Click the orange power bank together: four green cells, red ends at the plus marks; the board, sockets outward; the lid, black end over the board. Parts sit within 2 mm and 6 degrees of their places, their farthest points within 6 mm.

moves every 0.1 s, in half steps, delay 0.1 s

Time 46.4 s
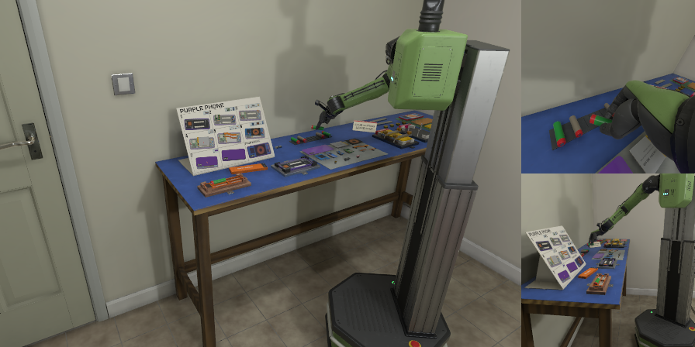C526 R576653711463589527535486593004t515533624i516559626m506545563r489543556e653586679

R496500498 B500500538
Rt503512496i501488496 B500500547
B500500556
R499498498 B500500564
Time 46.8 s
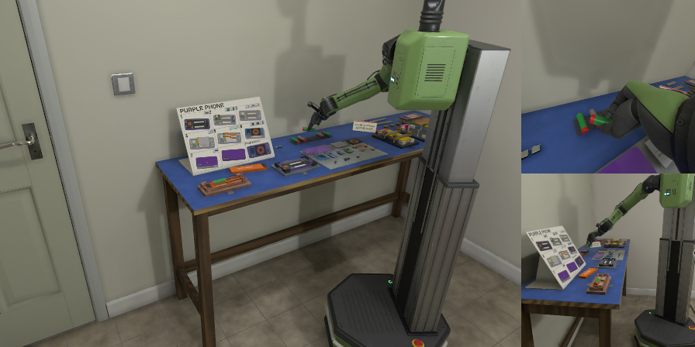C526 R561653703461589523525486596004t515533624i516559626m506545563r489543556e641587679

B500500572
R497498499 B500500577
B500500581
R499500498 B500500583
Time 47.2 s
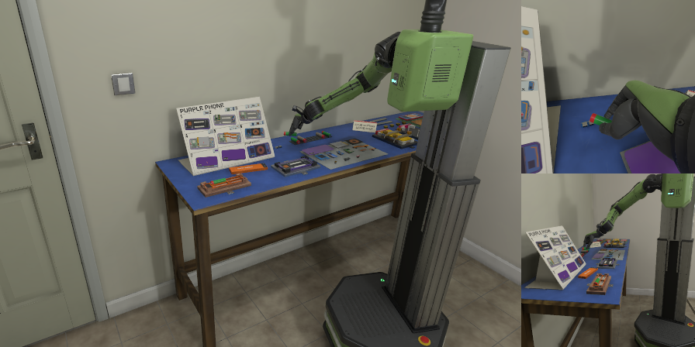C526 R532653681457589514503486599004t517533624i516559626m506545563r489543556e612587675

B500500584
B500500584
B500500582
B500500579
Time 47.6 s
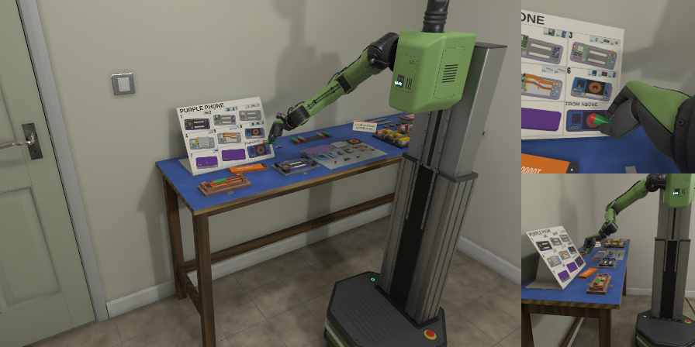C526 R508653651455589503479486597004t517533624i516559626m506545563r489543556e587587663

Rt500512496 B499500574
B499500567
B500500559
B500500551
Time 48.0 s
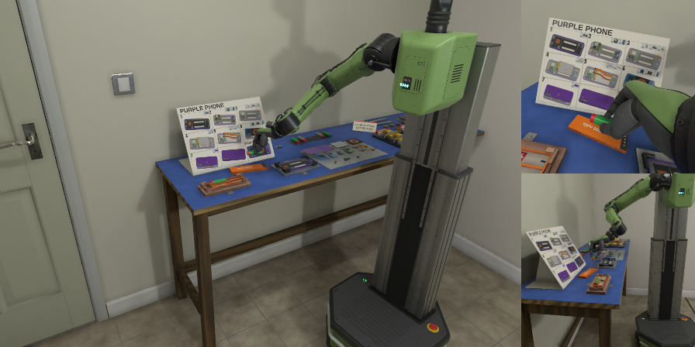C526 R493653621455589494460486591004t516533624i516559626m506545563r489543556e569587650

R500500500 B500500541
R501500502 B500500531
B500500520
B500500509
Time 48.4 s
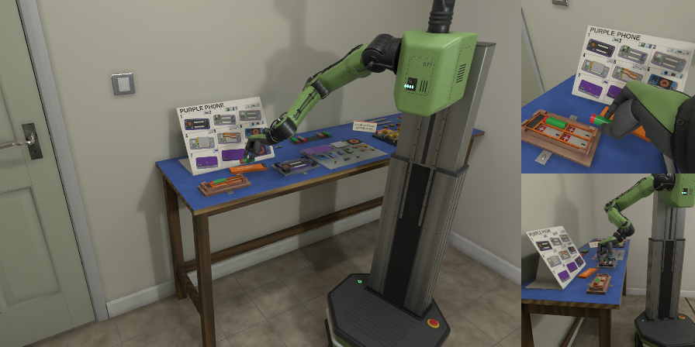C526 R488653604456589489450486586004t516533624i516559626m506545563r489543556e561587643

R501500503
hold
hold
hold
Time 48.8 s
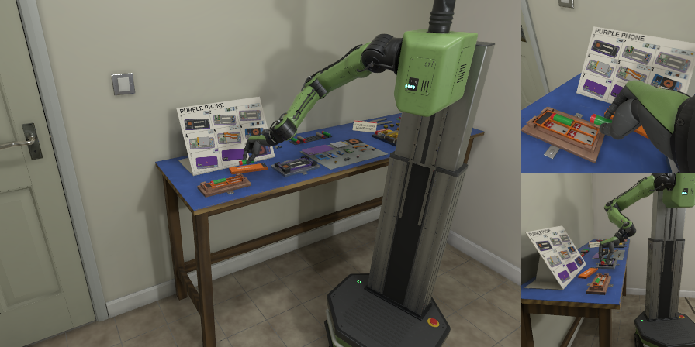C526 R488653603456589488449486585004t516533624i516559626m506545563r489543556e561587643

R482510496498500499500
R464524495497500497500
R451536491495500494500
R449538488495500494500
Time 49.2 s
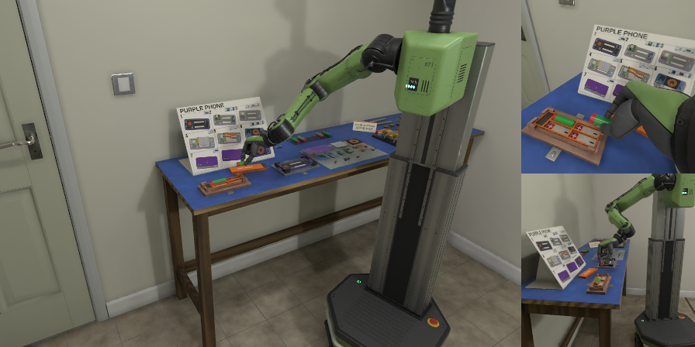C526 R483656602457590487449488585004t516533624i516559626m506545563r489543556e561593638

R458536487495500494500
R472532489495500496500
R485526495495500496500
R492520498
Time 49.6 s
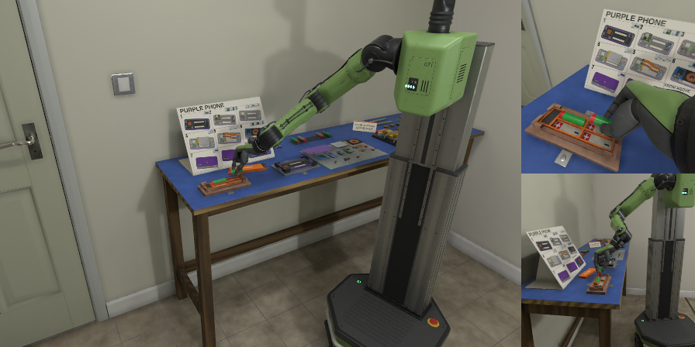C526 R476663600461591484449493586004t516533624i516559626m506545563r489543556e561599632

hold
R500502500
hold
hold
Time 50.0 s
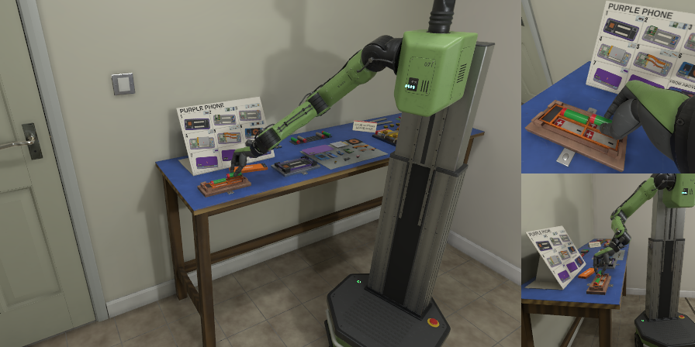C526 R475666599462591483449494586004t516533624i516559626m506545563r489543556e561601630

hold
R500502500497500501500
R499504497
R501508498498500499500
R501512498498500499500
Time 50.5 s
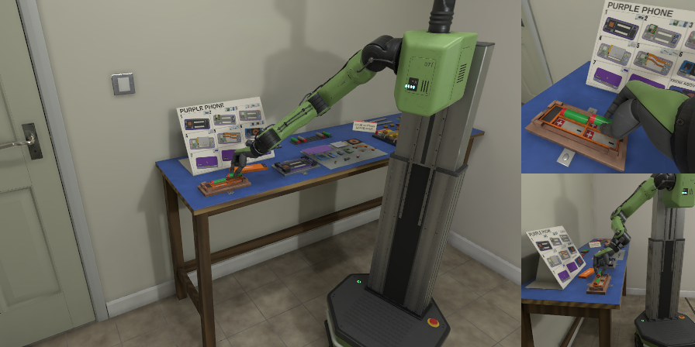C526 R474667599461590482449495586004t516533624i516559626m506545563r489543556e561601630

R500512500498500499500
R500508500t500509497i502491497
Rt500503499i501497499
Rt500499500i500501500
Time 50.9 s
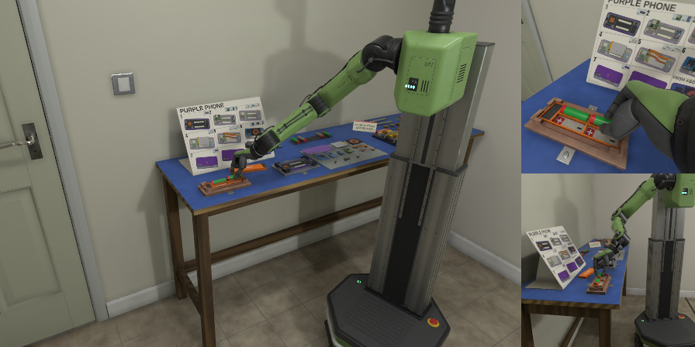C526 R474669599462590481449497586004t516533624i516559626m506545563r489543556e562602629

Rt500498500i499502500
Rt500497500i499503500
Rt500496500i499504500
Rt500498500i499505500m500500502r500499502
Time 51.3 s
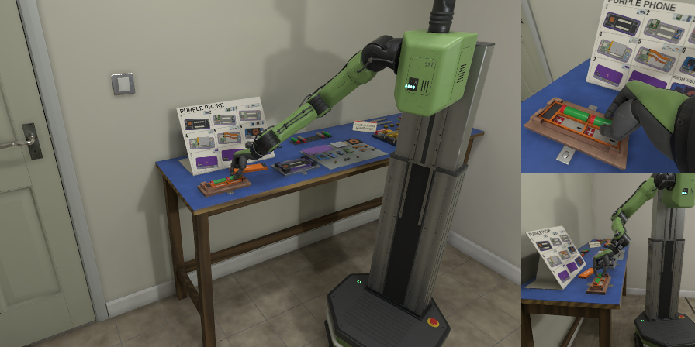C526 R474669599462590481449497586010t515529624i515563626m506545563r489543556e562602629

Ri500503499r500499505
Ri500501499m500499507r501497506
Rm500499504r501498506
R500498500t500504500i501495500m500499508r500499506
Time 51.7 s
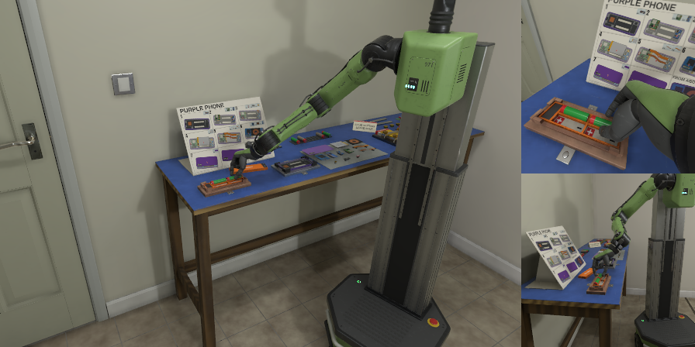C526 R474669599462590481449497586011t515529624i515566625m506544567r490540561e562602629

R503492497i501496500r500500504
R506486494t499504500i500495500
R507484492502500501500t500504500i500495500
R506488494
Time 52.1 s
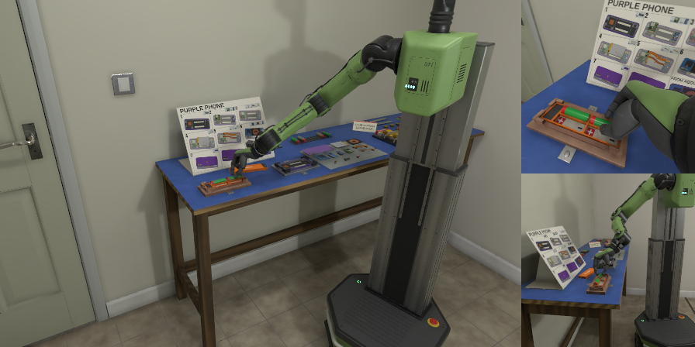C526 R475667598461590481449496586005t515533624i516561625m507543574r490540566e562602630

Rt500504500i501495500
Rt500504500i501495500
Rt500504500i501495500
Rt500504500i500495500
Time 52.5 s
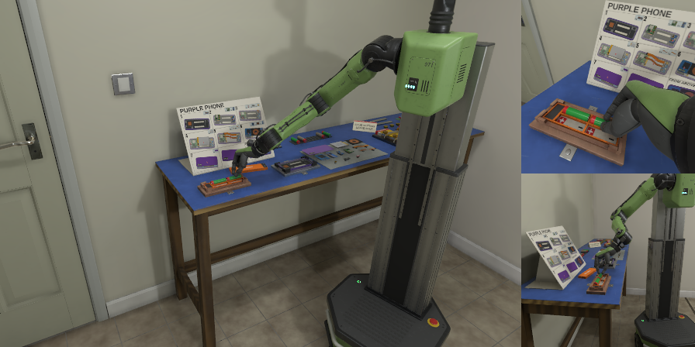C526 R476666598461590482449496586000t515538624i517555626m507543574r490540566e561601630

Rt500504500i500496500
Rt500504500
Rt500502499i501496499
R501500498t500506498i501492497m500500498r500501498
R501504496498500499500t500504498i501493498m500500497r500500497
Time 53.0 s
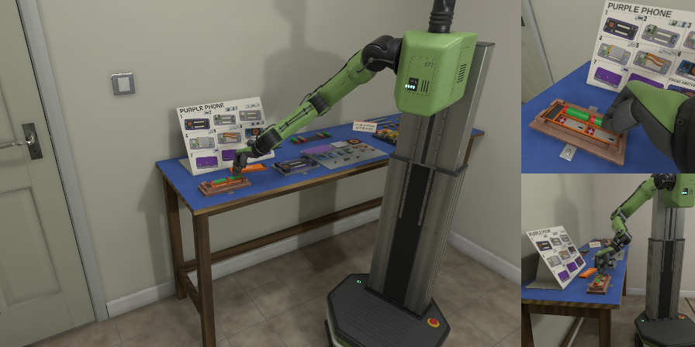C526 R476666598461590482449496586000t515540625i516552626m507543574r490540566e561601630

R499512497m500500497r500500497
R497518501498500499500m500500497r500500497
R497520501498500499500
R499524504497500497500m500500498r500501498
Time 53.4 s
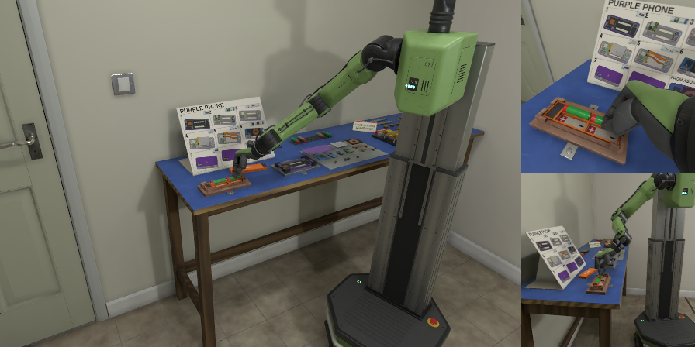C526 R475667598462590480449497586000t515539624i517549625m507543570r490540562e562602629

R499528504i501497499
R499532504i500498499
R497532501t500505499i500500499m500500501r500500501
R497530501
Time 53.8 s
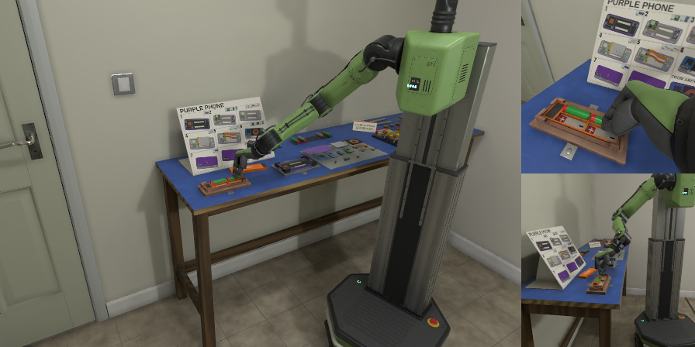C526 R475668598461590480449497586000t515537625i518548624m507543569r490541561e562602629

Ri500501500m500500502r500500502
Rt500505499i500502501
Ri500503501m500500502r500499502
hold
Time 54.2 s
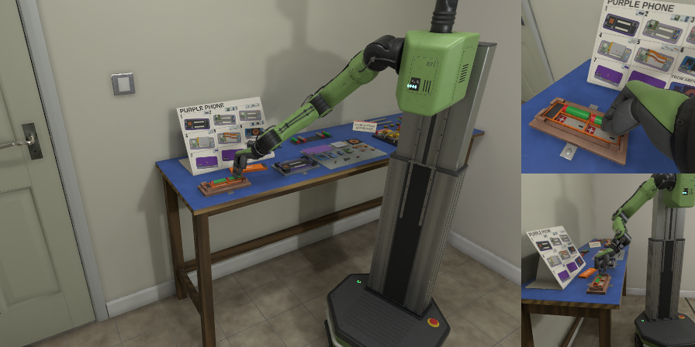C526 R475668598461590480449497586000t515537625i518548625m507543570r490541563e562602629

Rt500504499i499503501m500500502
R496528501r500500501
R499520497r500500501
R501510496501500498500i500502500r500500501
R503500497t500506498i500498499
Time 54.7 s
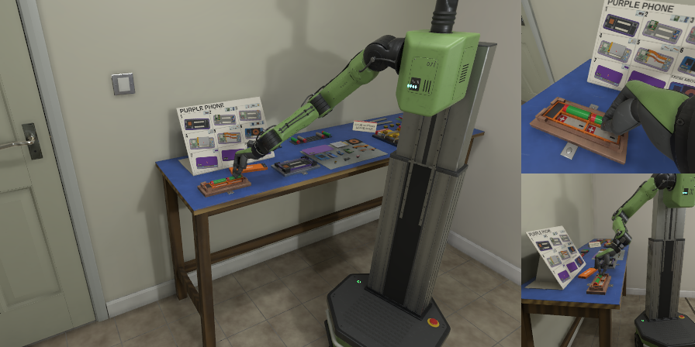C526 R476667597461590480449497586000t515539625i517551626m507543573r490540564e562602629

R503494497503500499500m500500498r500501498
R501492496m500500497
R501494498r500500497
R500506500498500499500m500500498r500500498
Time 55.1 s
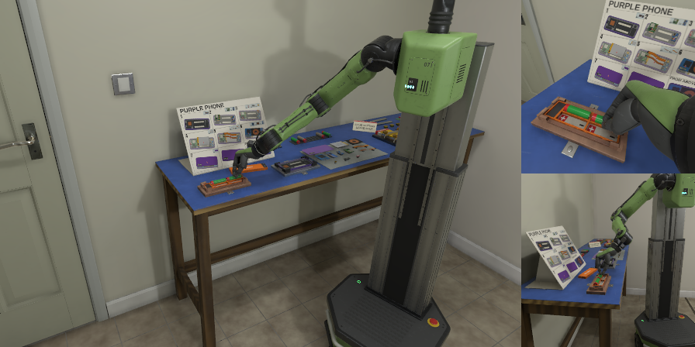C526 R476666597462590481449496586000t514541624i517552626m507543570r490541563e562602630

R499518504
R496522505496500499500m500500499
R499524504i501498499
R499528504499500497500r500500499
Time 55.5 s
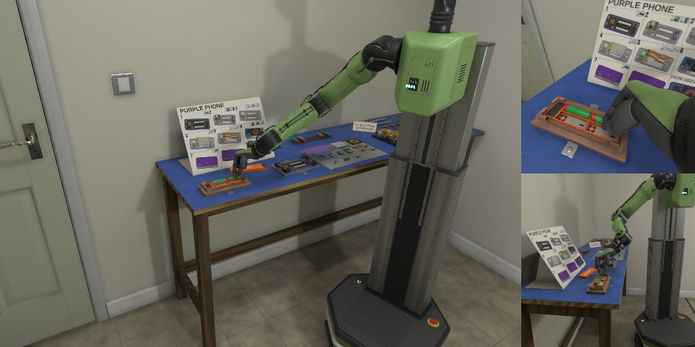C526 R476667597462590480449497586000t514539624i517550625m507543569r490541561e562602629

R496526505499500496500
Rt501506498i500502501
Rt501506498i500503501
hold
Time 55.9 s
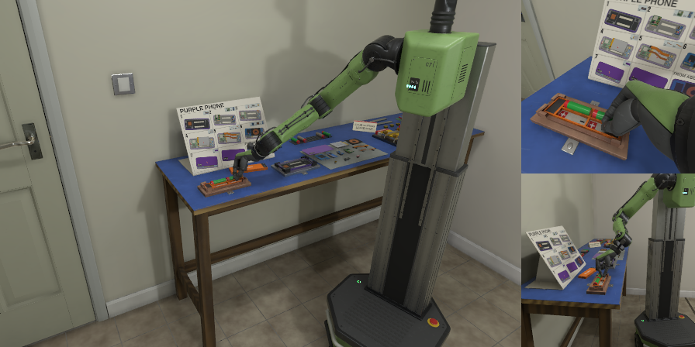C526 R476670597463590479448499586000t514537625i518546623m507543569r490541560e562603628

Ri500504501
R496514507t501506498
R495518509
R495520509i500505502
R495522509499502497500t501506498
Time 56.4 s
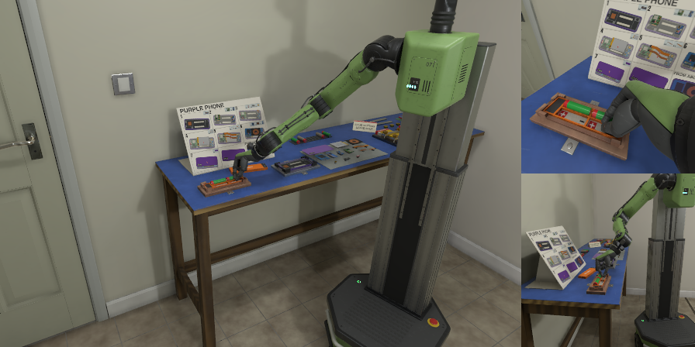C526 R476670597463590479448499586000t514535625i519545622m507543569r490541560e562604628

hold
Rt501506498i500508503
R495514509501500498500t501507498i499507503
Rt501508498
Ri499506503
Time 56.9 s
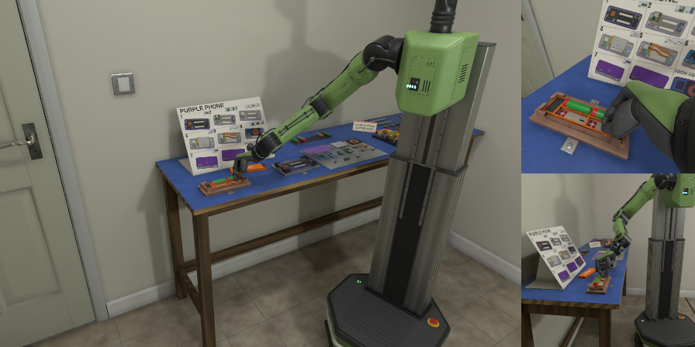C526 R476671597463590478448500586000t513535624i519543622m507543569r490541560e562604628

R495516509t502509498i499505502
R494518511t502510498
R494522511i499505502
R494524513i499504502
R494526513499502496500
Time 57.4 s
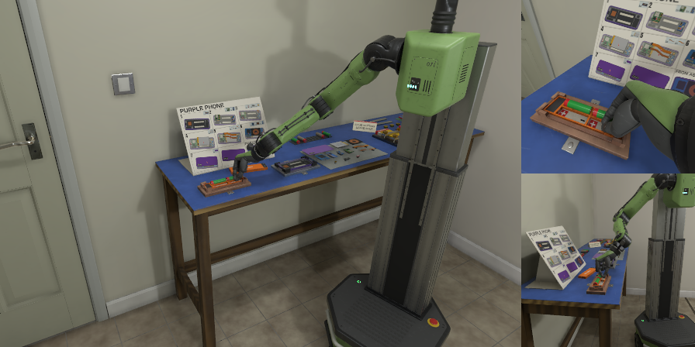C526 R476671596463590477448500585000t513536624i519544622m507543569r490541560e562604627

R493526515
Rt503509499i499503502
hold
R493526515501500496500
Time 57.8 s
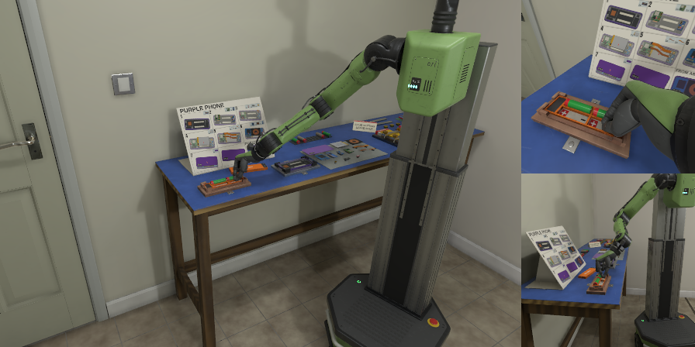C526 R476671596462590477448500586000t512538625i518544623m507543569r490541560e562604627

Ri499502501
Rt503505499i499504501m500500501r500500501
R491524520t503504500i499505502m500500502r500500503
R494512519505502497500m500500503r500500504
